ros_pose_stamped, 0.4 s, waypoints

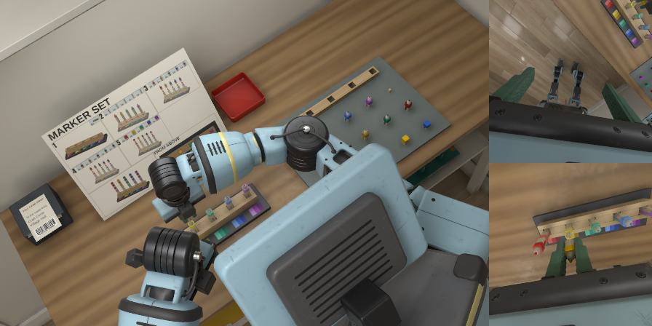R 620 -142 143, 0 0 -100, -50 -87 0, 15. L 423 55 422, 0 0 -100, 0 -100 0, 110. Base. Camera 92 228 1481, 30 -36 -88, -89 -43 -13
right_pose: {position: {x: 0.6205, y: -0.1424, z: 0.1433}, orientation: {x: 0.967, y: -0.256, z: 0.000, w: 0.000}}
right_gripper: {position: 0.0146}
left_pose: {position: {x: 0.4231, y: 0.0546, z: 0.4223}, orientation: {x: -1.000, y: 0.000, z: -0.001, w: 0.000}}
left_gripper: {position: 0.1100}
base: {forward: 0.0000, left: 0.0000, turn_left: 0.000}

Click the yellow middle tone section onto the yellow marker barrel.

right_pose: {position: {x: 0.6212, y: -0.1411, z: 0.1302}, orientation: {x: 0.967, y: -0.256, z: 0.002, w: -0.002}}
right_gripper: {position: 0.0000}
left_pose: {position: {x: 0.4227, y: 0.0541, z: 0.4231}, orientation: {x: -1.000, y: 0.000, z: -0.001, w: 0.000}}
base: {forward: 0.0000, left: -0.0001, turn_left: 0.000}
